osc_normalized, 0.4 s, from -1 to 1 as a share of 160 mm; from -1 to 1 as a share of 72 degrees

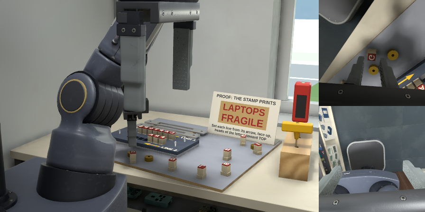R 364 -99 337, 0 0 -100, 0 -100 0, 110. L 37 421 72, 0 1 -100, -54 84 0, 27. Base. Camera 553 -505 427, -41 88 -24, 90 43 1

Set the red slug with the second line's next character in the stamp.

[0.000, 0.000, 0.000, 0.000, 0.000, 0.000, -1.00, 0.006, -0.002, -0.025, 0.000, 0.000, 0.000, 0.51, 0.000, 0.000, 0.000]
